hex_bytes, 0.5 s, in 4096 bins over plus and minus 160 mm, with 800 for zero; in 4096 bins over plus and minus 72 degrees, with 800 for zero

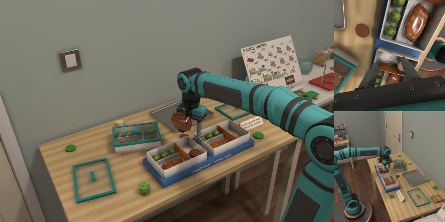R 70 694 1009, 0 100 -1, 87 0 -48, 56. Base. Camera 812, -2 51 86, 100 4 0

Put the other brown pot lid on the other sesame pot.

B424D2A74801802A1F7E7800800800
